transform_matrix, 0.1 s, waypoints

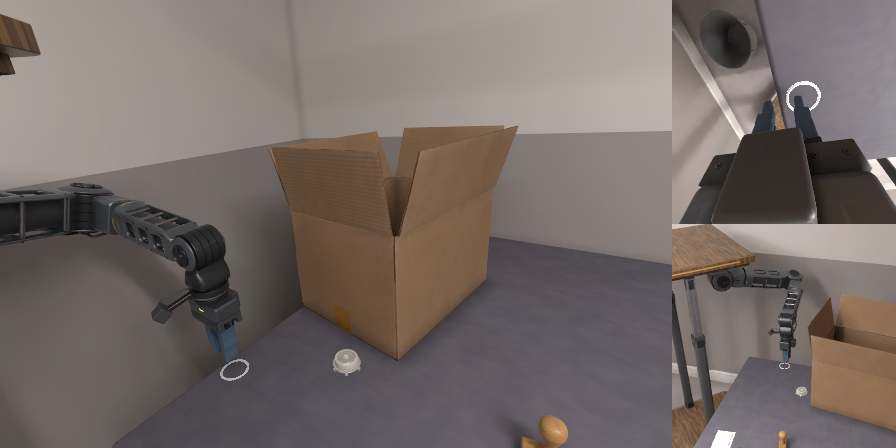R 494 -368 785, 0 0 -100, -70 -71 0, 29. Camera -65 -559 1219, 94 -9 -33, -12 -99 -8
matrix: 0.710 -0.704 0.003 0.494 -0.704 -0.710 -0.005 -0.368 0.005 0.002 -1.000 0.785; gripper: 0.029

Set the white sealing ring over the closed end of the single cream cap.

matrix: 0.710 -0.704 0.003 0.491 -0.704 -0.710 -0.006 -0.368 0.006 0.002 -1.000 0.780
